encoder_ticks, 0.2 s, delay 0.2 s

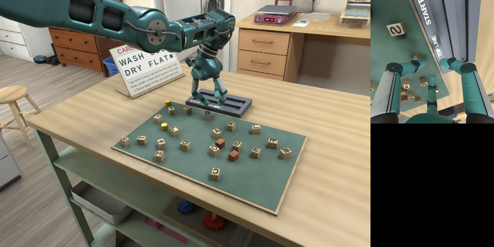R joints 15 57 32 17 -112 40, 611 -134 69, 12 -18 -98, 61 -77 21, 37, tips 0 -27 152, 23 13 152, -23 13 152. Torso joints 733. Base. Camera -90 -481 494, 69 46 -55, 52 -85 -6
2221,2693,2418,2239,779,2504,37,0,-27,152,23,13,152,-23,13,152,733,0,0,2048

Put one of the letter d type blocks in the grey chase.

2276,2591,2603,2461,863,3040,37,0,-27,152,24,13,152,-23,13,152,733,0,0,2048
